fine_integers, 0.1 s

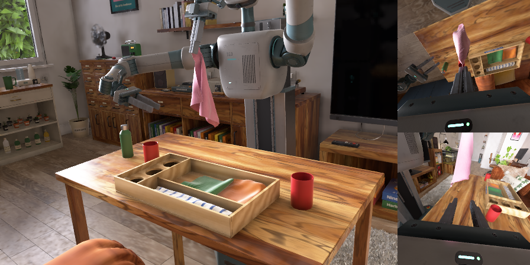R 501 -237 179, -19 92 -35, 98 20 -1, 40. L 462 -27 407, 29 -9 -95, 18 98 -3, 2. Base. Camera 1425 802 460, -73 -63 -28, -64 77 -6
50111,-23681,17909,-12962,-15693,-8872,3981,46241,-2667,40732,2460,28272,-871,180,0,0,0

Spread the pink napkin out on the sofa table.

50202,-23273,18106,-12607,-15780,-8783,3981,46043,-2408,40769,4924,27757,-1452,0,-4,-8,-3
